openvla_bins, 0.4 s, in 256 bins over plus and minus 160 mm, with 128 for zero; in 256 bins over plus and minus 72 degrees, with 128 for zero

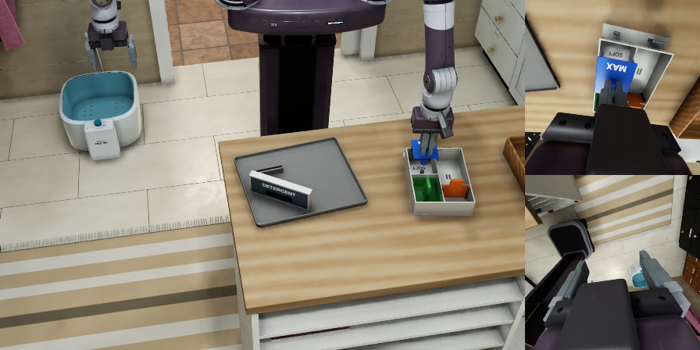R -398 -297 1893, 2 70 71, -100 5 -3, 94. L 422 -68 1809, 2 70 71, 100 1 -3, 7. Base. Camera 1361, -2 -70 -71

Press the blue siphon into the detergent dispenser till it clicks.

128 128 128 128 128 128 255 128 144 144 128 129 127 0 128 128 128
